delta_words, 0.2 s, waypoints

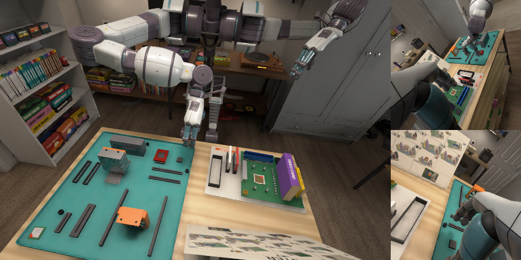R 30 555 572, 0 100 -1, -31 -1 -95, 85, tips 22 7 153, 34 112 155, 9 112 154. L 485 310 759, -1 100 0, 75 1 66, 119, tips 21 12 152, 34 -127 155, 9 -129 155. Base. Camera 694, 4 67 74, 100 -7 0

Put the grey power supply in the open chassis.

R left 55 up 2 away 2 ccw 2 close 18t500510500i500489500m500489500 L right 0 tipaway 0t501500500i500498500m500499500 B500500500
